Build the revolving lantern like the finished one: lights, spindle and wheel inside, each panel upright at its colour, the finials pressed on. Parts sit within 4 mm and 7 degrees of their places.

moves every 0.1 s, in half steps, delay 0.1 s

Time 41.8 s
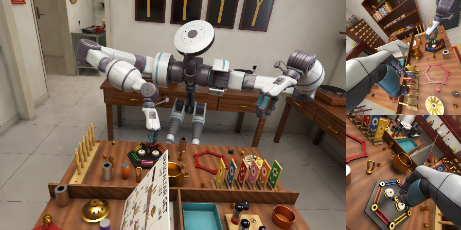C526 R484654484486599502525505403002t523546654i530567652m506570652e388565563 L610593464500600500583500555038t521471653i530413655m505413655e699591550

R500500500
hold
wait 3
R500502500504500500500
R500506500
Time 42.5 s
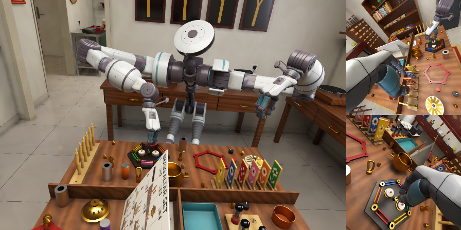C526 R484654484486599502525506403002t523546654i530567652m506570652e389564563 L610593464500600500583500555038t521471653i530413655m505413655e699591550

R500510500
R500512500
R500512500
R500512500
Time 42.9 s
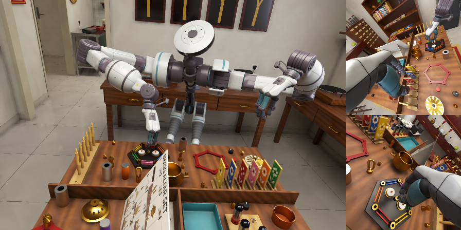C526 R484656484486599504525507403002t523546654i530567652m506570652e389565562 L610593464500600500583500555038t521471653i530413655m505413655e699591550

R500512500
R500512500
R500512500
R500510500
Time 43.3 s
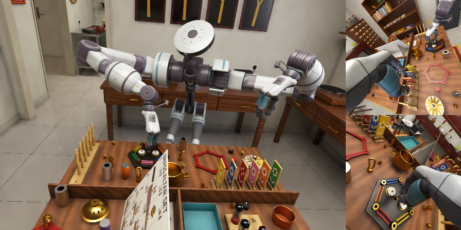C526 R484658484486599504525507403002t523546654i530567652m506570652e389566561 L610593464500600500583500555038t521471653i530413655m505413655e699591550

R500510500
R500508500
hold
R500500500
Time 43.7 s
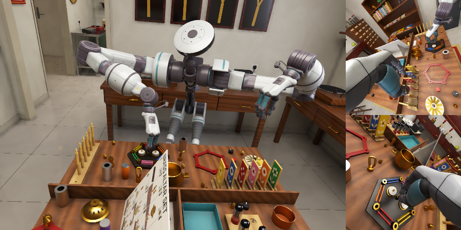C526 R484660484486599504525507403002t523546654i530567652m506570652e389567561 L610593464500600500583500555038t521471653i530413655m505413655e699591550

hold
hold
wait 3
Rt499504499i500497499m500497499
R500500500t500501500i500499500m500499500
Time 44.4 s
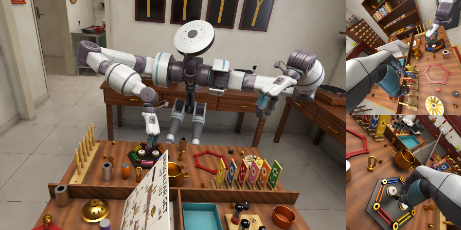C526 R484660484486599504525507403002t523546654i530567652m506570652e389567561 L610593464500600500583500555038t521471653i530413655m505413655e699591550

Rt500499500i500501500m500501500
hold
R500500500t500499500i500502500m500501500
Ri500502500m500501500
